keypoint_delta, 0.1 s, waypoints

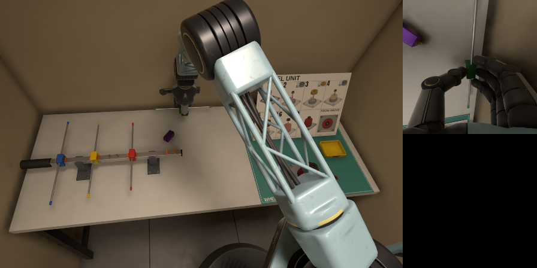R -16 868 766, -3 98 19, -13 -19 97, 18, tips 0 -18 175, 30 15 176, 0 23 178, -30 15 176. Base. Camera 929, 6 81 58, 100 -8 0

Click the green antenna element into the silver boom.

R501500499498497515501503485t500503499i500500500m500492498 B500500500
